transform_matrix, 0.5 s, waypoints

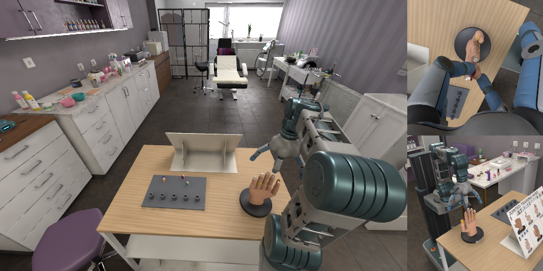R 492 -74 272, 0 0 -100, -91 41 1, 11, tips 0 -13 156, 97 0 156, 0 17 157, -97 0 156. Base. Camera 27 172 752, 80 9 -59, 11 -99 0
matrix: -0.414 -0.910 -0.004 0.492 -0.910 0.414 0.004 -0.074 -0.002 0.005 -1.000 0.272; gripper: 0.011; thumb: 0.000 -0.013 0.156; index: 0.097 0.000 0.156; middle: 0.000 0.017 0.157; ring: -0.097 0.000 0.156
base: 0.000 0.000 0.000

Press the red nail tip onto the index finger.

matrix: -0.396 -0.918 -0.002 0.492 -0.918 0.397 -0.002 -0.077 0.002 0.001 -1.000 0.267; gripper: 0.000; thumb: 0.000 0.012 0.138; middle: 0.000 -0.024 0.124
